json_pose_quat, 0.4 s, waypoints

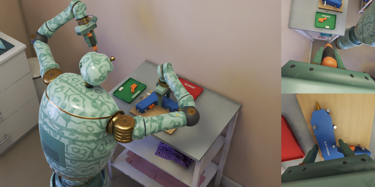R 531 -155 49, -1 0 -100, -100 -9 1, 68. L 446 295 256, 0 -43 -90, -100 0 0, 31. Base. Camera -623 -1019 1514, 53 48 -70, 67 -75 0
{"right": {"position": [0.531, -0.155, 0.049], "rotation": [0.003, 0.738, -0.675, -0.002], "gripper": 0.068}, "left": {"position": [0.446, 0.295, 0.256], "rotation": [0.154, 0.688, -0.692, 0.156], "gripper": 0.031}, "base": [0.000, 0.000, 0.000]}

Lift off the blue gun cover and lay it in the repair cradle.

{"right": {"position": [0.531, -0.155, 0.048], "rotation": [0.000, 0.741, -0.671, -0.004], "gripper": 0.028}, "left": {"position": [0.446, 0.294, 0.256], "gripper": 0.000}}
